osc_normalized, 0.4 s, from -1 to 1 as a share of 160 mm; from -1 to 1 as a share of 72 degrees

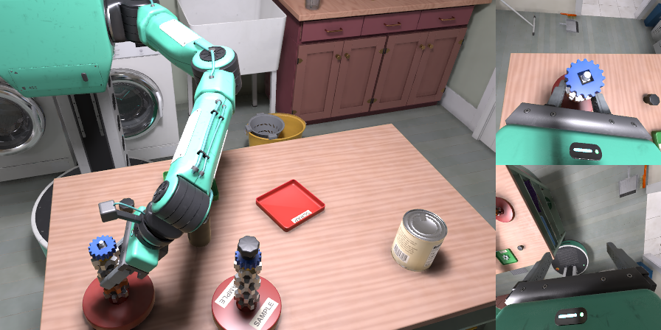R 637 -257 408, 0 0 -100, 0 -100 0, 110. L 776 178 107, -6 -66 -75, -100 9 0, 48. Base. Camera 1256 330 737, -75 14 -65, 17 98 2

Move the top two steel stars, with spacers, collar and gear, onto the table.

[-0.002, 0.000, 0.001, 0.000, 0.000, 0.000, -1.00, -0.005, 0.006, 0.335, -0.003, 0.003, 0.000, 0.31, 0.000, 0.000, 0.000]
